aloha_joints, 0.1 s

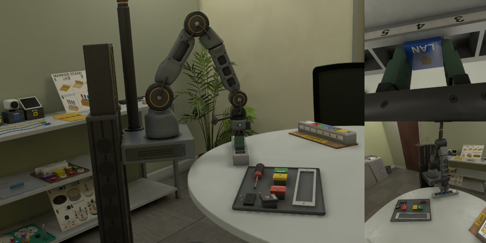R joints 3 25 135 1 21 7, 375 -16 56, 0 1 -100, 20 98 1, 43. Torso joints 463. Base. Camera 11 -1572 483, 8 98 -20, 99 -10 -7
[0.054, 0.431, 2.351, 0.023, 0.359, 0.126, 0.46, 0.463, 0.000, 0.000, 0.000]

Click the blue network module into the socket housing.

[0.054, 0.431, 2.351, 0.022, 0.358, 0.128, 0.57, 0.463, 0.000, 0.000, 0.000]
